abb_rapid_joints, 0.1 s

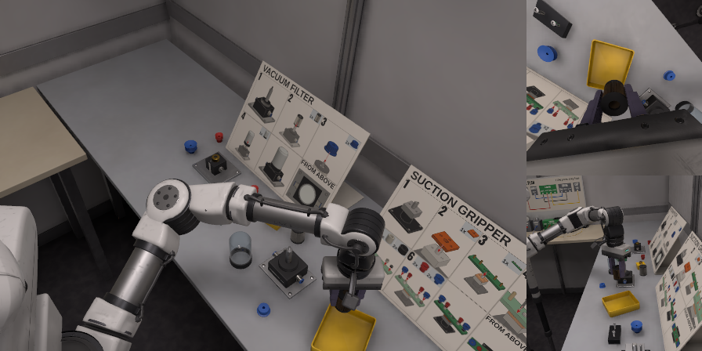R joints -57 109 81 92 -110 -97 -112, 755 70 147, 0 -1 -100, -96 27 0, 37. Torso joints 531. Camera 447 -354 1010, 20 67 -71, 96 -28 1
MoveAbsJ [-56.8,108.8,81.4,92.1,-109.7,-97.4,-112.2], vmax, fine, tool0;
g_MoveTo 37.4;
Set_torso [531.2];

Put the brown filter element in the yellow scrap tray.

MoveAbsJ [-55.2,104.8,83.6,94.6,-105.8,-94.3,-107.5], vmax, fine, tool0;
g_MoveTo 29.6;
